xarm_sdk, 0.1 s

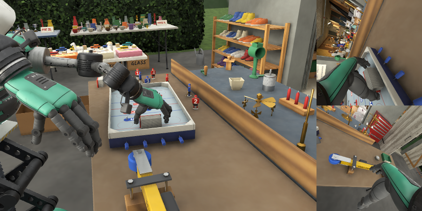R 474 -372 228, -1 1 -100, 99 -17 -1, 96, tips 15 -12 123, 21 106 124, 4 106 125, -13 107 122, -28 104 102. L 613 14 76, -9 43 -90, -98 -17 1, 86, tips 15 4 124, 23 -97 125, 6 -97 125, -10 -40 64, -22 -39 57. Base. Camera 655 -782 468, -2 92 -39, 100 1 -3
right.set_servo_cartesian([474.5, -371.6, 227.9, -179.5, -0.4, 80.3])
right.set_gripper_position(850)
right.move_thumb(15.0, -12.0, 123.1)
right.move_index(21.1, 105.6, 124.2)
right.move_middle(4.0, 106.3, 125.3)
right.move_ring(-12.5, 106.7, 121.6)
right.move_little(-28.1, 104.4, 102.2)
left.set_servo_cartesian([613.1, 14.2, 76.3, 179.2, 26.1, -80.4])
left.set_gripper_position(762)
left.move_thumb(14.9, 3.9, 124.3)
left.move_index(23.4, -97.3, 125.2)
left.move_middle(6.2, -97.0, 125.2)
left.move_ring(-10.2, -40.3, 63.6)
left.move_little(-21.8, -38.9, 56.6)
base.move(0.0, 0.0, 0.0)

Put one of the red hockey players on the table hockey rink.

right.set_servo_cartesian([474.3, -371.4, 228.1, -179.5, -0.3, 80.3])
left.set_servo_cartesian([612.0, 16.8, 92.9, 179.2, 26.1, -80.4])
left.set_gripper_position(696)
left.move_thumb(14.9, -2.1, 124.3)
left.move_index(23.4, -91.3, 125.2)
left.move_middle(6.2, -91.0, 125.2)
left.move_ring(-10.2, -40.3, 66.6)
left.move_little(-20.8, -38.9, 59.6)
